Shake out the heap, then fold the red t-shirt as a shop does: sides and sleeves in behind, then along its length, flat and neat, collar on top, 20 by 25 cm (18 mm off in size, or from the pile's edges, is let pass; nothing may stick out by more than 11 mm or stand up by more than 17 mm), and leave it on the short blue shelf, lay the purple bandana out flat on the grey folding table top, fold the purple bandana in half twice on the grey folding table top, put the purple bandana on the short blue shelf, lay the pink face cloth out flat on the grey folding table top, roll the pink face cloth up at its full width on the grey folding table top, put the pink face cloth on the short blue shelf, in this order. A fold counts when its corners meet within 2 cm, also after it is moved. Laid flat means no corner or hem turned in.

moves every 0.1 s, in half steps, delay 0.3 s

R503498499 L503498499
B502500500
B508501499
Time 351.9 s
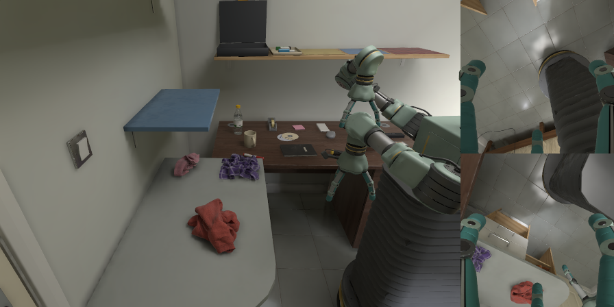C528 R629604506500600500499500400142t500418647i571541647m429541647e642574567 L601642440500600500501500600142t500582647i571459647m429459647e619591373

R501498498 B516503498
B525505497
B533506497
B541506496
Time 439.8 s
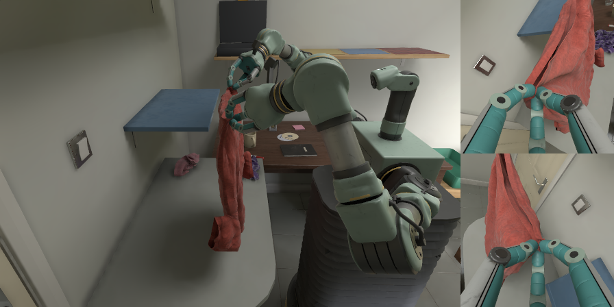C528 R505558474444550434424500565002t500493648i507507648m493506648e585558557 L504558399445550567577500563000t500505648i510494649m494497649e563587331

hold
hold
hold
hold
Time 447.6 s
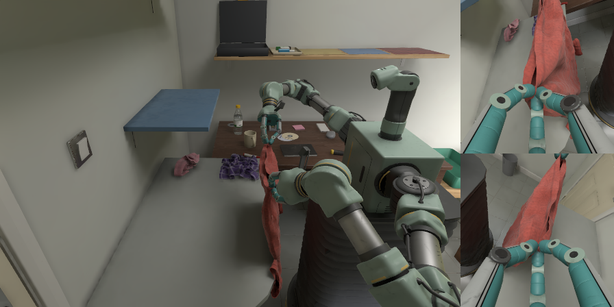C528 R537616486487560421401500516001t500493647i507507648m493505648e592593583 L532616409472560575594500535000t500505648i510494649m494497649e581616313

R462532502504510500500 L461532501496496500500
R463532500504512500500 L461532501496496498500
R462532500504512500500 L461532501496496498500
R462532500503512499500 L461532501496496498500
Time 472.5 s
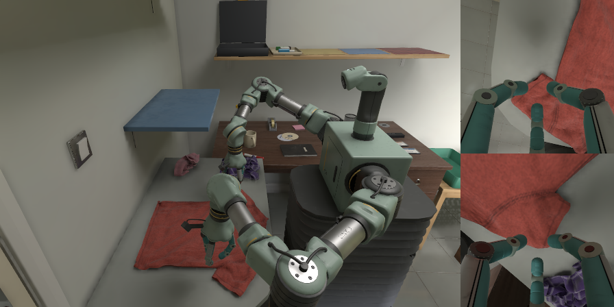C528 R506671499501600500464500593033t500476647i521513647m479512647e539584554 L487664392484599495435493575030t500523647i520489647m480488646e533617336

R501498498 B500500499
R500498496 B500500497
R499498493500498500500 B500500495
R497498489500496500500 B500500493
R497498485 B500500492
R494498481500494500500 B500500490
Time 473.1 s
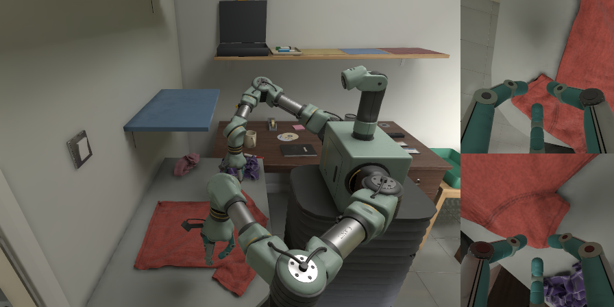C528 R506671499501600500464500593033t500476647i521513647m479512647e539584554 L487664392484599495435493576030t500523647i520489647m480488646e532617336

R494498478500494500500 B500500488
R491498475500492500500 B500500485
R490496472500492500500 B500500484
R488498468500492500500 B500500482
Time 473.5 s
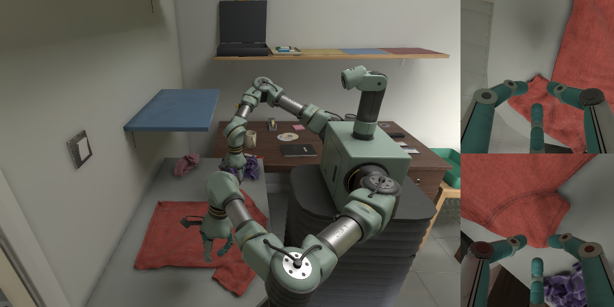C528 R507671499501600500465500593033t500476647i521512647m479512647e540584554 L486664395484599495436493577030t500523647i520489647m480488646e530617338

R487498466499492502500 B500500481
R485498465499492502500 B500500480
R486498463499490502500 B500500479
R485496460500488500500 B500500477
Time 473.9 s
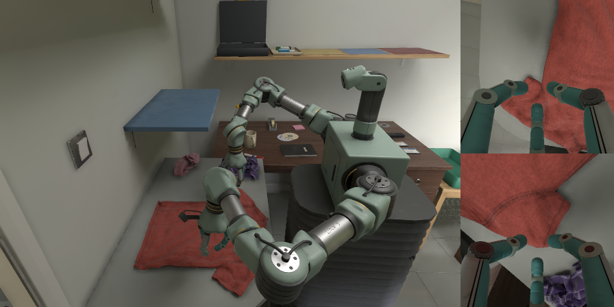C528 R507671499501600500464500593033t500476647i521512647m479512647e542584553 L483664400483599496440493579030t500523647i520489647m480488646e525617342

R485498457500488500500 B500500476
R484498455500488500500 B500500476
R482498454500488500500 B500500475
R482498454500488500500 B500500474
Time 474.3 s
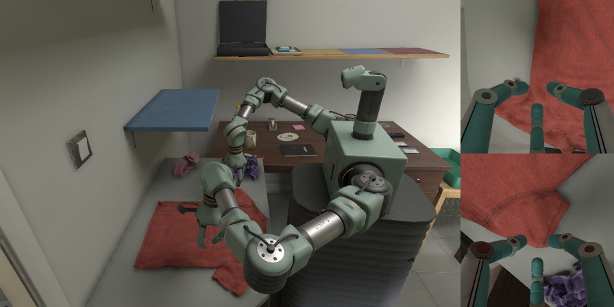C528 R507671499500600500465500594033t500476647i521512647m479512647e544584552 L481664408483599497444493583030t500523647i520489647m480488646e519617347

R482498454500488500500 B500500474
R482498454499488502500 B500500474
R483498452499486502500 B500500474
R483496452499486502500 B500500474
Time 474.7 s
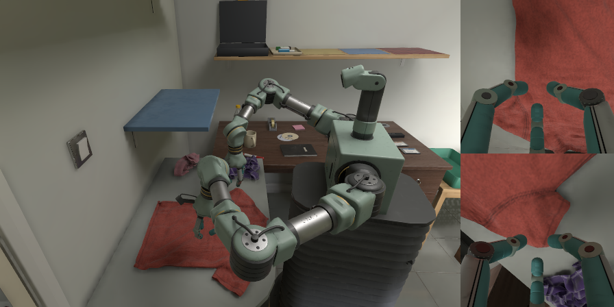C528 R507671499501600500465500594033t500476647i521512647m479512647e547585550 L478664418483599498451493587030t500523647i520489647m480488646e512617354

R483498452500488500500 B500500475
R482498454500488500500 B500500475
R484498455500488500500 B500500475
R485496457500488500500 B500500476
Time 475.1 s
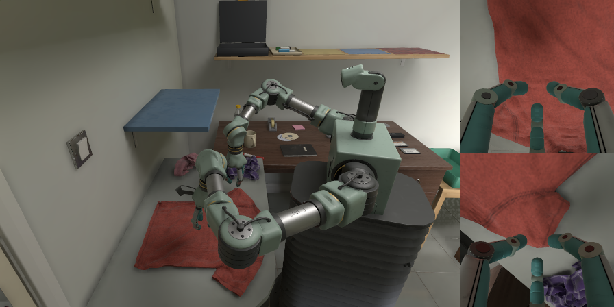C528 R507671499501600500464500593033t500476647i521512647m479512647e550585548 L476664429483599499458493590030t500523647i520489647m480488646e505617362

R484496459500490500500 B500500477
R485498460499490502500 B500500478
R486498463499490502500 B500500479
R488498464499490502500 B500500481
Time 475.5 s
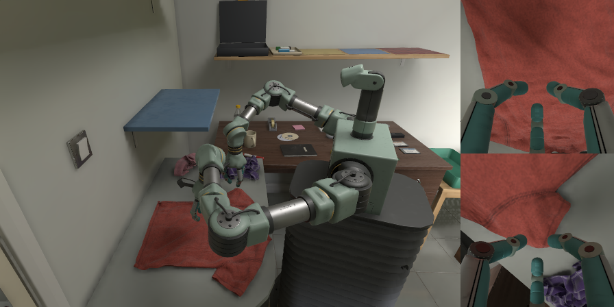C528 R507671499501600500464500593033t500476647i521512647m479512647e552586546 L475664438483599500464493593030t500523647i520489647m480488646e499617370

R489498466500490500500 B500500482
R489498469500492500500 B500500484
R492498473500492500500 B500500485
R493498476 B500500487
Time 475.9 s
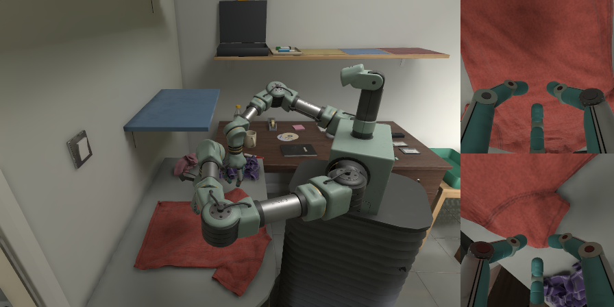C528 R506671499500600500464500593033t500476647i521512647m479512647e554587544 L475664447483599501470493595030t500523647i520489647m480488646e495617377

R494498481500494500500 B500500489
R495496484 B500500491
R496496486500496500500 B500500493
R499496490 B500500495
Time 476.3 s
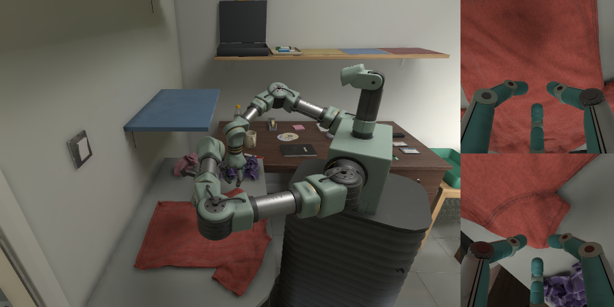C528 R506671499501600500464500593033t500476647i521512647m479512647e556588542 L475664453483599502474493596030t500523647i520489647m480488646e492617382

R499498493 B500500497
hold
hold
hold
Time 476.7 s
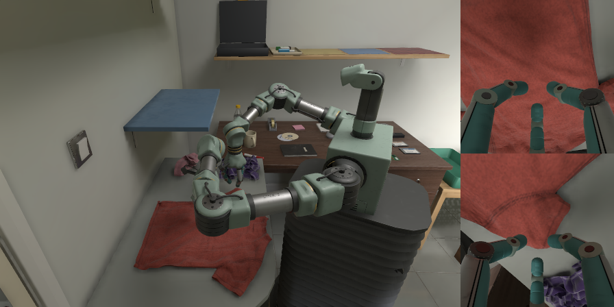C528 R506671499501600500464500593033t500476647i521512647m479512647e556588541 L475664456483599502476493597030t500523647i520489647m480488646e490617385

L502498501
R503498504500498500500 L495500502502494501500
R503500506 L486504504504486502500
R503502511500496500500 L473510508507474504500
R505504512499494502500 L462514511511466506500
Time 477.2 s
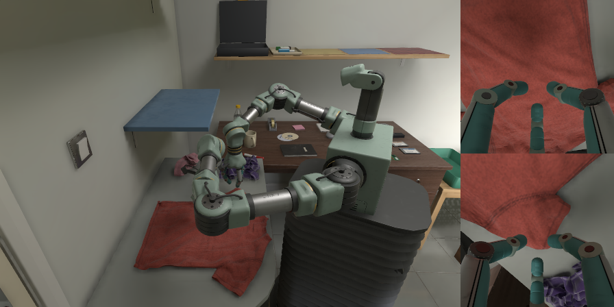C528 R506671498501600500464500593033t500476647i521512647m479512647e556588541 L475664456483599503476493597030t500523647i520489647m480488646e490617385

R504506514499492502500 L456516515512460507500
R504506514499492502500 L456516515513458505500
R504508514500492500500 L456516517513458505500
R504508514500490500500 L456516517512458507500
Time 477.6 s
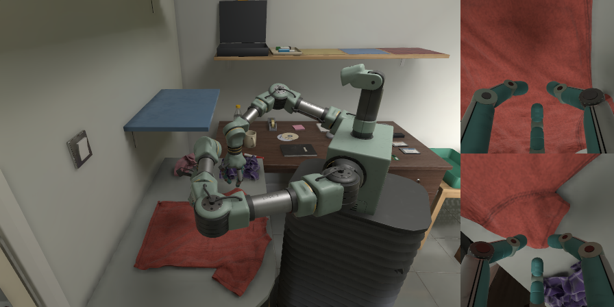C528 R506672500501600500461500592033t500476647i521512647m479512647e557588542 L469666457481598504462489592030t500523647i520489647m480488646e490619386

R504508514500490500500 L455518519512460507500
R504508514500492500500 L457516520514460508500
R502508513499492502500 L459516521514458508500e497516521
R503508511499492502500 L459516521512458507500e496504523
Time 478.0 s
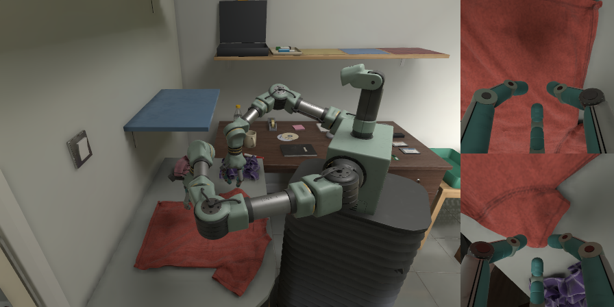C528 R506674502501600500457500590033t500476647i521512647m479512647e557589544 L461669460477597506441481579030t500523647i520489647m480488646e490623388

R503508511 L457518524512458507500e494498531
R503510511500496500500 L452518529515460506500e495510538
R502514513 L448520533515460506500e496512541
R500516513 L445522538518460505500e496516550
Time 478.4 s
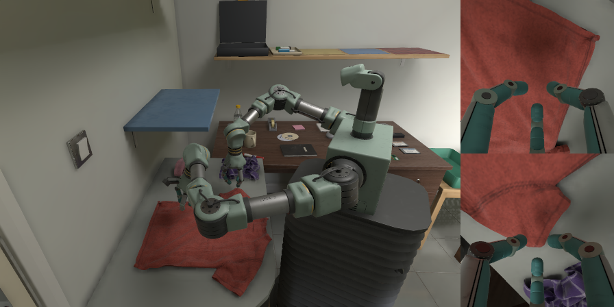C528 R506675504500600500452500588033t500476647i521512647m479512647e558591545 L454673464472596507425473561030t500523647i520489647m480488646e489625392

R498516512 L443522542518460505500e495512554
R498516512 L446522545518460505500e496512562
R499518511 L448522549517460507500e498510567
R497518510 L451520548515462506500e499502568
